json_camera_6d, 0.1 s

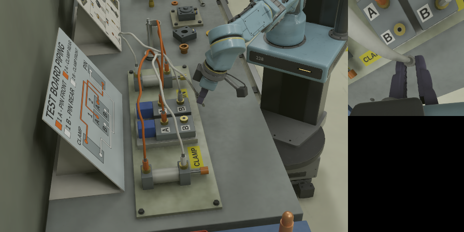R 74 -49 1288, -29 69 66, 23 -62 75, 12. Base. Camera 909, -5 -78 -63
{"arm": {"position": [0.074, -0.049, 1.288], "rotation": [-0.930, -0.367, -0.024, 0.226, -0.622, 0.750], "gripper": 0.012}, "base": [0.000, 0.000, 0.000]}

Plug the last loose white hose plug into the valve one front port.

{"arm": {"position": [0.057, -0.046, 1.284], "rotation": [-0.885, -0.410, -0.219, 0.102, -0.632, 0.769], "gripper": 0.000}, "base": [0.000, 0.000, 0.000]}
